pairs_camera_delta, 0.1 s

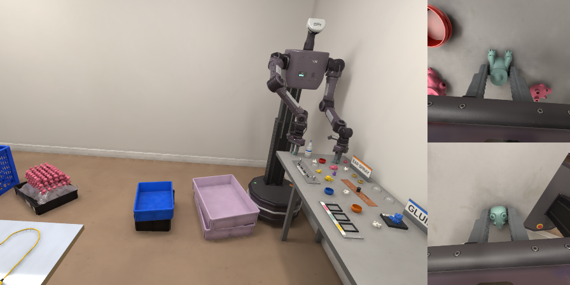R 585 74 1700, -7 92 38, -48 -37 80, 26. L 851 127 1616, -8 92 39, 80 -17 57, 32. Base. Camera 690, 8 -92 -38

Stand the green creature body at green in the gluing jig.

R: position x=+2 y=-11 z=-5 rotation rx=-0.1 ry=+0.0 rz=+0.0 grip=-8 | L: position x=+1 y=-11 z=-6 grip=-8
